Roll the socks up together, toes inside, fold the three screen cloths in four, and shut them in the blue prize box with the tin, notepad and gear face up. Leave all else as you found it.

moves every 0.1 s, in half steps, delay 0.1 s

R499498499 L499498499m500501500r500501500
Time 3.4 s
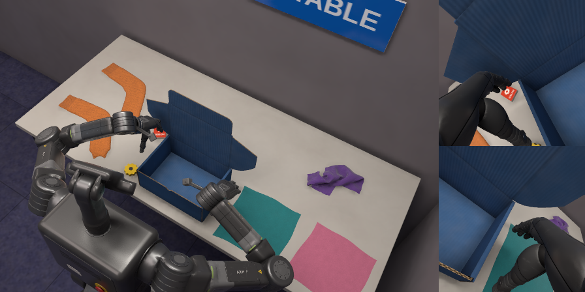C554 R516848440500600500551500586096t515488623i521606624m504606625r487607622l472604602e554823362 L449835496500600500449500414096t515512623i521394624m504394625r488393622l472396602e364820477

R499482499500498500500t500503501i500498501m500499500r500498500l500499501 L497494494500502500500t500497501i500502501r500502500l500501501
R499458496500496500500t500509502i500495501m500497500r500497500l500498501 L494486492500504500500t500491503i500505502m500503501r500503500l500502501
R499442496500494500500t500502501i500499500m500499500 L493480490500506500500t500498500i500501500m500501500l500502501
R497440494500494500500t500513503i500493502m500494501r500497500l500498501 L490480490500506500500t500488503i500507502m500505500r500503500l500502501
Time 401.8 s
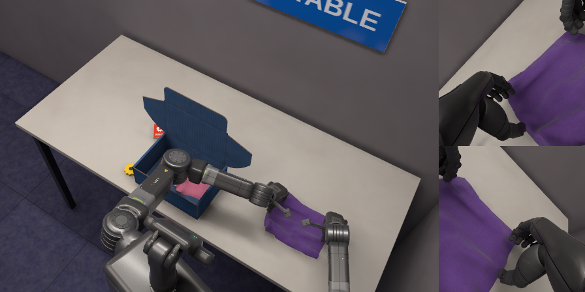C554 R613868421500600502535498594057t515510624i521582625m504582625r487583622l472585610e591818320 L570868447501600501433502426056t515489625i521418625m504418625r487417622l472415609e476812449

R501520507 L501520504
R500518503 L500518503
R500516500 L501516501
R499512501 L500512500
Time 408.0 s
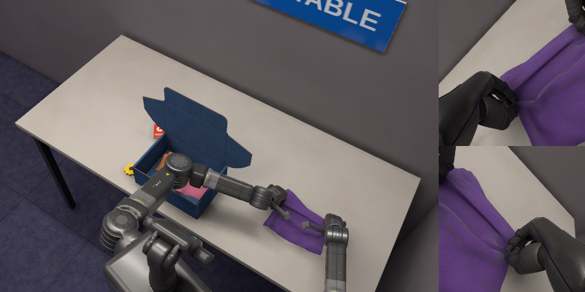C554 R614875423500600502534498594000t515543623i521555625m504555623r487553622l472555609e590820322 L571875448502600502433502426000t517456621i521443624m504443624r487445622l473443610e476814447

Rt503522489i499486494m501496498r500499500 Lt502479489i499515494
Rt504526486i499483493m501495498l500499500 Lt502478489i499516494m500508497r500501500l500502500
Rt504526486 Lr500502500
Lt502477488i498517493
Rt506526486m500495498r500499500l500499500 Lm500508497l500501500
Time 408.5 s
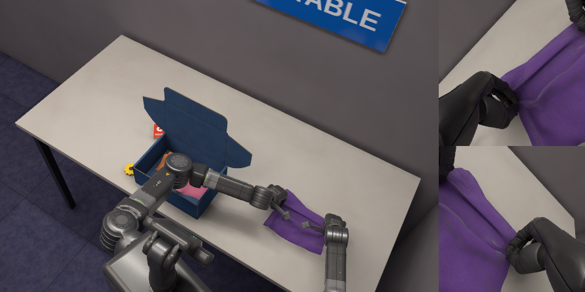C554 R614875423500600502534498594000t513544622i518555625m504554623r487552622l472554609e590821322 L571875448502600502433502426000t517455621i522442625m504445624r487447622l473445610e476814447

Ri502482492 Lr500501500l500501500
Rt506527486 Lt503477488i499518493m501507497
Li500518493l500501500
Lm501507497
Rm500494498r500499500 Lr500501500
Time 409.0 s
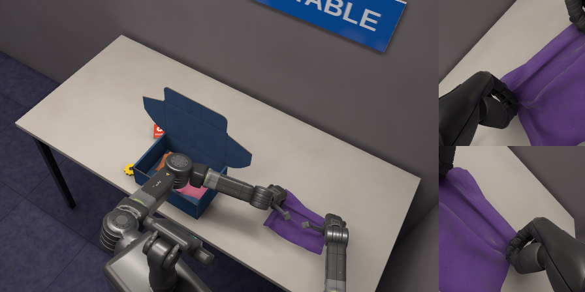C554 R614875423500600502534498594000t513544622i518555625m504554623r487551622l472553609e590821322 L570875448502600502433502426000t517455621i521443625m504446624r487448622l472447610e476814447

hold
Rl500499500 Lt502476488i498518493l500501500
R497494497 L497494497
R496486496 L497486497i499519492
R496478496 L497478497t503475487i500520492m501508497r500501500l500501500
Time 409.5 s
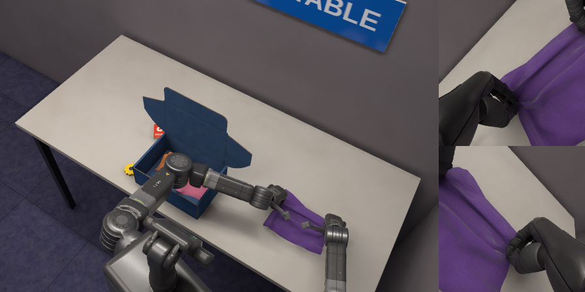C554 R614874422500600502534498594000t513544622i518555625m503553624r487550622l472552609e590820322 L570874448501600501433502426000t516455622i521442626m504447624r487449622l472448610e476814448

R496474496 L499474496
R496474496 L497474494r500501500
R496476496 L496476496t502475486i497520491m500508496r500501500l500501500
R496476496 L497478497r500501500
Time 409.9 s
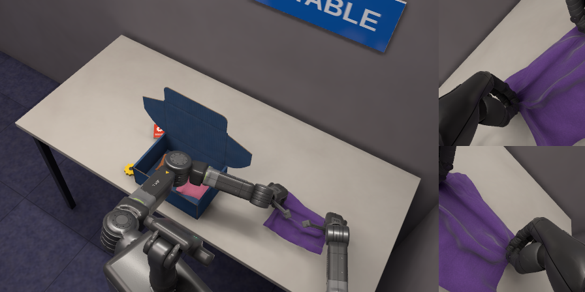C554 R614869422500600502534498594000t513544622i518555625m503553624r487550622l472552609e591819320 L570869447502600502433502426000t518455622i523443626m505447625r487450622l472449610e476812449

R496476496 L499478499
R497484497 L499484499
Lt501475486
Li494519492
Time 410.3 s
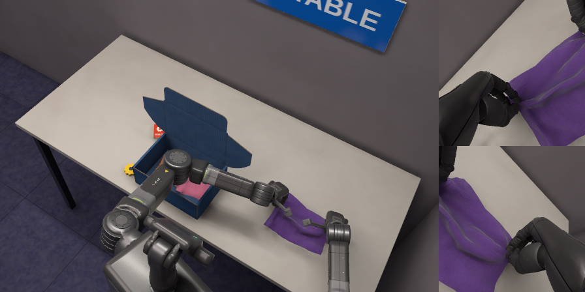C554 R613867421500600502534498594000t513544622i518555625m503553624r487550622l472552609e592818320 L570866447501600501433502426000t518454622i526443626m504449624r487451622l472449610e476811449

hold
hold
Li495520491m501507496r500501500l500501500
hold
Li498522491
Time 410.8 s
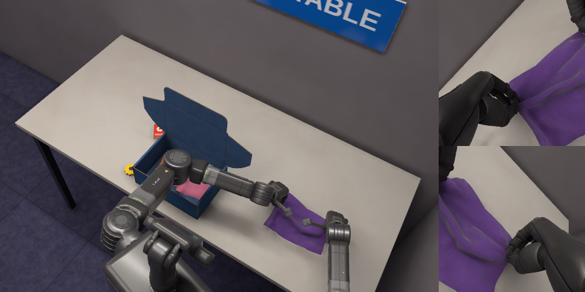C554 R613867421500600502534498594000t513544622i518555625m503553624r487550622l472552609e592818320 L570866447502600501433502426000t515453621i519442626m505450624r487452622l472450610e476811449

hold
Lt504476487
hold
hold
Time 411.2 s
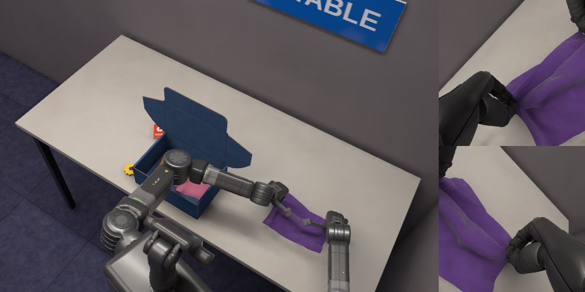C554 R613867421500600502534498594000t513544622i518555625m503553624r487550622l472552609e592818320 L570866447502600501433502426000t517453621i516441626m505450623r487452622l472450610e476811449

R497484500 L499484499
R497470500 L499470499501500499500
R497462500501500499500 L499462501
R497464500 L499464501
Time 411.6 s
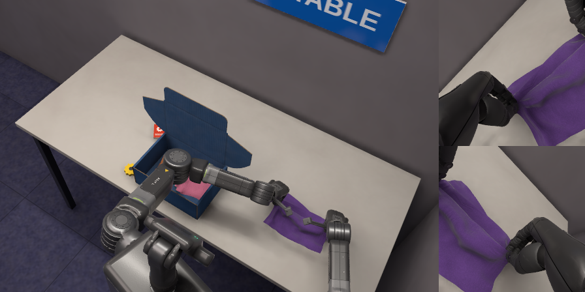C554 R613863421500600502534498594000t513544622i518555625m503553624r487550622l472552609e592816320 L570863447502600502433503426000t517453621i516441626m505450623r487452622l472450610e476809450

R496464501501498499500 L500466500e504478504
R497464503 L500464500
R500464503 L499464501501500499500
R500464503 L500464503
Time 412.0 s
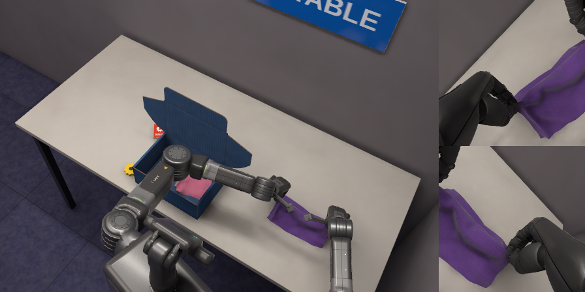C554 R613856422501600503534497594000t513544622i518555625m503553624r487550622l472552609e593813320 L570856447502600502433503426000t517453621i516441626m505450623r487452622l472450610e476805451

R497464503 L501466504501502499500
R499464504501500499500 L501464504
R499464504 L500464506
R500464506503502500500 L500464506501502499500
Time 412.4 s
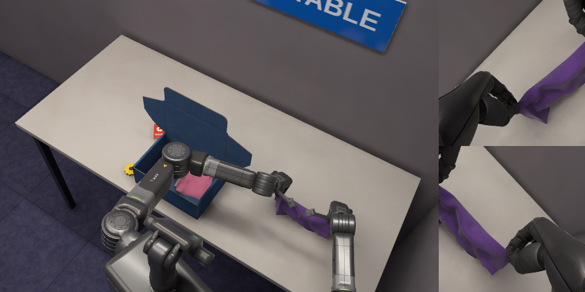C554 R613849423502600503534496594000t513544622i518555625m503553624r487550622l472552609e594811321 L571849448503600503432504426000t517453621i516441626m505450623r487452622l472450610e476802451

R500464506e504478510 L501466507
R501464507 L501464510
R501464507 L503464511
R500468508501502499500 L501468510501502499500
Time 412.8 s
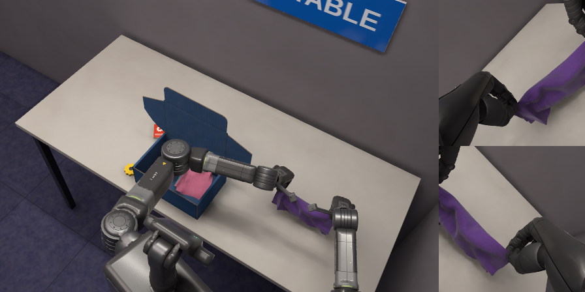C554 R614842424501600504534495594000t513544622i518555625m503553624r487550622l472552609e594807323 L572842450504600504432505427000t517453621i516441626m505450623r487452622l472450610e476799452

R500478503 L500478506
R500490500 L499490501
hold
hold
